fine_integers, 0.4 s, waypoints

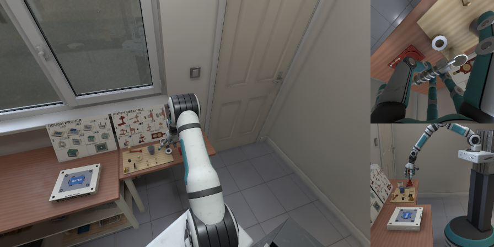R 655 -276 869, 24 -11 -96, 89 -37 27, 23, tips 0 -18 143, 110 -35 131, 11 17 152, -11 17 152, -110 -35 131. Base. Camera 9 133 1731, 58 -47 -67, -63 -78 0
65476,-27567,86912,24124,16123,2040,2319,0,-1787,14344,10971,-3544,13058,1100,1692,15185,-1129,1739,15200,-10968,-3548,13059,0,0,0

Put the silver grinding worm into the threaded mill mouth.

64449,-29936,86641,24032,16086,1940,858,0,-743,13729,11128,-3588,12908,672,830,14822,-742,861,14835,-11127,-3592,12908,0,0,0
